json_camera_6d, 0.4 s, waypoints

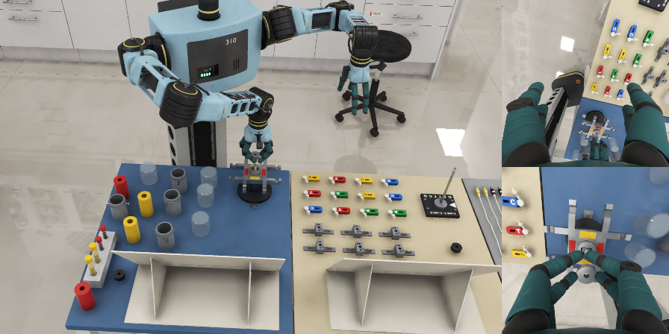R 18 -34 1602, -3 74 68, -100 3 -7, 2, tips 19 -11 128, 19 8 127, -19 22 131, -19 -19 130. L 331 -224 1598, -2 73 68, 21 67 -71, 112, tips 19 66 131, 19 -66 131, -19 -66 131, -19 66 131. Base. Camera 1226, 2 -73 -68
{"right": {"position": [0.018, -0.034, 1.602], "rotation": [0.070, 0.675, -0.734, -0.997, 0.025, -0.072], "gripper": 0.002, "thumb": [0.019, -0.011, 0.128], "index": [0.019, 0.008, 0.127], "middle": [-0.019, 0.022, 0.131], "ring": [-0.019, -0.019, 0.130]}, "left": {"position": [0.331, -0.224, 1.598], "rotation": [0.977, -0.131, 0.170, 0.214, 0.672, -0.709], "gripper": 0.112, "thumb": [0.019, 0.066, 0.131], "index": [0.019, -0.066, 0.131], "middle": [-0.019, -0.066, 0.131], "ring": [-0.019, 0.066, 0.131]}, "base": [0.000, 0.000, 0.000]}

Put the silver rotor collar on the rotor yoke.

{"right": {"position": [0.018, -0.029, 1.605], "rotation": [0.075, 0.675, -0.734, -0.997, 0.035, -0.070], "gripper": 0.002, "thumb": [0.019, -0.011, 0.128], "index": [0.019, 0.007, 0.127], "middle": [-0.019, 0.009, 0.127], "ring": [-0.019, -0.007, 0.126]}, "left": {"position": [0.330, -0.224, 1.598], "rotation": [0.977, -0.130, 0.171, 0.214, 0.671, -0.709], "gripper": 0.112, "thumb": [0.019, 0.066, 0.131], "index": [0.019, -0.066, 0.131], "middle": [-0.019, -0.066, 0.131], "ring": [-0.019, 0.066, 0.131]}, "base": [0.000, 0.000, 0.000]}
